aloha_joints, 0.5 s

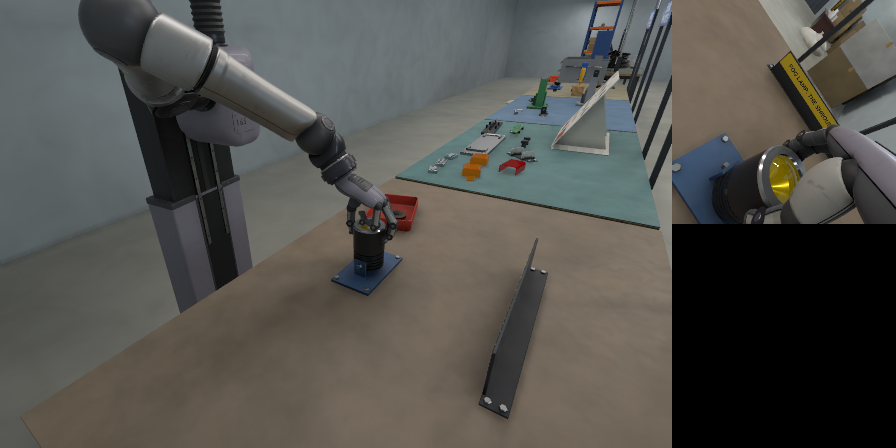R joints 122 45 38 117 53 44 -93, 507 -130 85, 0 0 -100, 100 6 0, 52, tips 13 6 105, 20 71 106, 5 71 105, -8 34 54. Torso joints 755. Base. Camera 734 -656 396, -44 77 -46, 88 48 -2
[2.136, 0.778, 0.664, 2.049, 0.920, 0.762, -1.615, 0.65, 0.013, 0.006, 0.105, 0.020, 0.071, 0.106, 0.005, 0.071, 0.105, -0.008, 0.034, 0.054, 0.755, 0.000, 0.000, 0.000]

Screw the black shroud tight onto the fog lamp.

[2.054, 0.600, 0.778, 1.983, 1.084, 1.189, -1.078, 0.46, 0.015, 0.037, 0.099, 0.019, 0.055, 0.104, 0.005, 0.054, 0.101, -0.008, 0.034, 0.051, 0.755, 0.000, 0.000, 0.000]
